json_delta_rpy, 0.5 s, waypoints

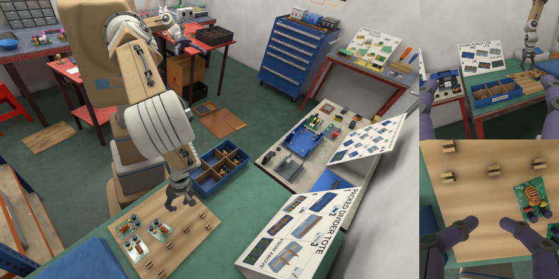R 74 -494 105, 2 -4 -100, -99 -16 -1, 26, tips 0 -22 146, 0 21 146. L 348 105 386, 0 -100 -7, -100 0 -1, 126, tips 0 75 146, 0 -74 147. Base. Camera -58 -823 812, 38 59 -71, 89 -43 12

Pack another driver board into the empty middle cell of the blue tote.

{"right": {"position": {"x": -70.3, "y": -32.9, "z": -15.9}, "rotation": {"roll": 2.5, "pitch": -0.8, "yaw": 24.3}, "grip": 0.20}, "left": {"position": {"x": 0.4, "y": -0.2, "z": 0.0}, "rotation": {"roll": 0.0, "pitch": -0.1, "yaw": 0.0}}, "base": {"forward": 0.0, "left": -0.1, "turn_left": 0.0}}
